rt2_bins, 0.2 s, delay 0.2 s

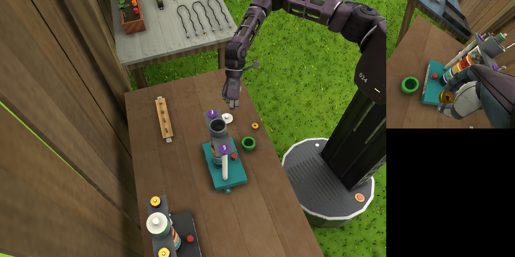R 491 -231 217, 0 0 -100, 58 81 0, 23, tips 13 20 105, 20 55 105, 6 56 105, -8 35 48, -18 35 43. Base. Camera 826 369 1099, -13 -54 -83, -91 39 -10

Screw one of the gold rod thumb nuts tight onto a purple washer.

0 147 138 157 128 128 141 228 128 128 128 128 128 128 128 128 128 128 128 128 128 128 128 128 128 128
